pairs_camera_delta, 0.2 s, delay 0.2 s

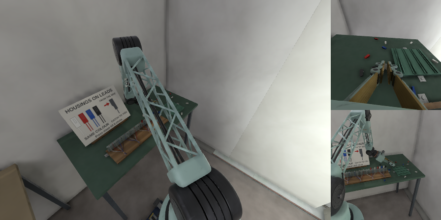R -71 -64 1305, 62 10 78, 65 50 -58, 10. Camera 820, 0 -76 -64

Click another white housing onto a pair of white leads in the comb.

position x=+0 y=-2 z=-2 rotation rx=+0.0 ry=+0.1 rz=-0.1 grip=-10
